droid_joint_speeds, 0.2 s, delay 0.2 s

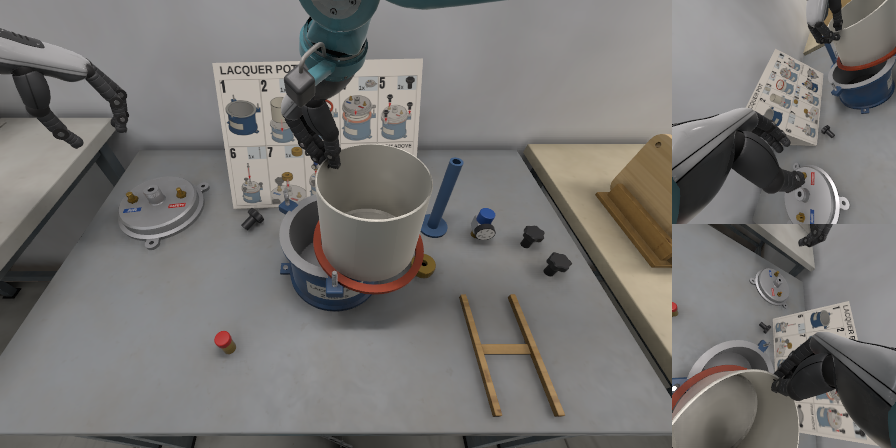R joints 131 9 -110 87 104 -64 24, 517 7 1017, -7 -34 -94, 66 69 -30, 0, tips 15 42 124, 21 54 125, 4 55 125. L joints 123 65 -102 87 114 -65 -26, 562 343 1034, 0 0 -100, -70 71 0, 43, tips 15 -18 125, 21 -76 126, 4 -76 125. Torso joints 233. Base. Head 0 50. Camera 176 0 1282, 64 0 -77, 0 -100 0

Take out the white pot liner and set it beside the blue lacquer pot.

[-0.03, -0.06, 0.02, -0.10, 0.01, -0.02, -0.03, 1.00, 0.000, 0.000, 0.000, 0.000, 0.000, 0.000, 0.000, 0.000, 0.000, 0.00, 0.00, 0.00, 0.00, 0.00, 0.00, 0.00, 0.55, 0.000, 0.000, 0.000, 0.000, 0.000, 0.000, 0.000, 0.000, 0.000, 0.000, 0.000, 0.000, 0.00, 0.00, 0.00]
